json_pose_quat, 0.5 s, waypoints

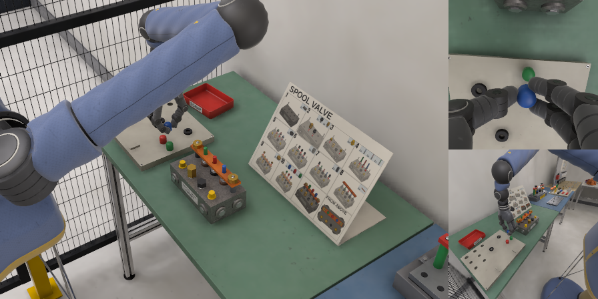R 638 28 92, 0 0 -100, -99 12 0, 11, tips 0 -17 176, 15 15 178, -15 18 178. Base. Camera -191 -1191 1174, 51 59 -63, 75 -66 0
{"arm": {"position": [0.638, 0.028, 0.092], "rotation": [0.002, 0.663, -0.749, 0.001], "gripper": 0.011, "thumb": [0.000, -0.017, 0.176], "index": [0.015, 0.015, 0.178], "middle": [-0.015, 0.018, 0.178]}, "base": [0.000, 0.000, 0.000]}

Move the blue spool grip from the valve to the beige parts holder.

{"arm": {"position": [0.641, 0.105, 0.060], "rotation": [-0.001, 0.661, -0.750, -0.002], "gripper": 0.000, "thumb": [0.000, -0.006, 0.172], "index": [0.015, 0.006, 0.174], "middle": [-0.015, 0.007, 0.173]}}
